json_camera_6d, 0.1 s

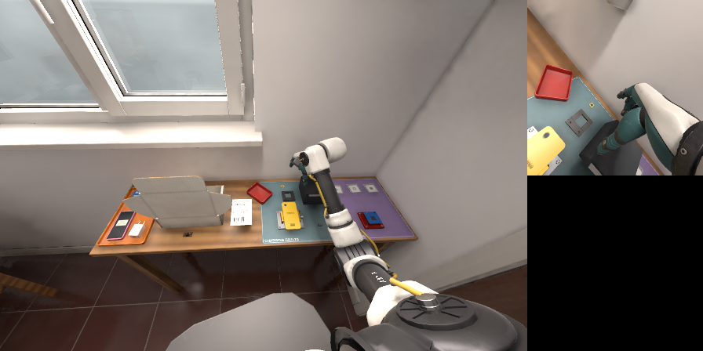R 144 -7 739, -2 69 72, -39 -67 63, 71, tips 15 -12 123, 15 105 124, 6 43 78, -10 40 66, -21 39 60. Base. Camera 647, 2 -70 -71
{"arm": {"position": [0.144, -0.007, 0.739], "rotation": [-0.919, 0.272, -0.287, -0.395, -0.672, 0.626], "gripper": 0.071, "thumb": [0.015, -0.012, 0.123], "index": [0.015, 0.105, 0.124], "middle": [0.006, 0.043, 0.078], "ring": [-0.010, 0.040, 0.066], "little": [-0.021, 0.039, 0.060]}, "base": [0.000, 0.000, 0.000]}

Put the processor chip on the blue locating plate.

{"arm": {"position": [0.140, -0.004, 0.745], "rotation": [-0.922, 0.266, -0.282, -0.386, -0.674, 0.629], "gripper": 0.060, "thumb": [0.015, -0.003, 0.124], "index": [0.014, 0.095, 0.125], "middle": [0.006, 0.044, 0.074], "ring": [-0.010, 0.040, 0.066], "little": [-0.021, 0.039, 0.060]}, "base": [0.000, 0.000, 0.000]}
